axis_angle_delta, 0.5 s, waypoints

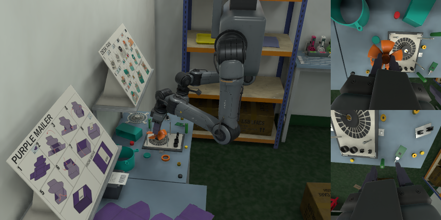R 258 -132 127, 0 0 -100, 28 -96 0, 54. L 369 80 140, 20 -3 -98, -15 -99 0, 23. Base. Camera 101 1527 1134, 13 -85 -51, -99 -15 0

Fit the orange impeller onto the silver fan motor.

right position: -3.2 -2.4 0.9; rotation: -0.03 -0.02 1.00 2.1
left position: 0.4 -9.1 -1.4; rotation: -0.04 -0.02 -1.00 8.9; gripper: 1.7
base: 0.0 0.0 0.0
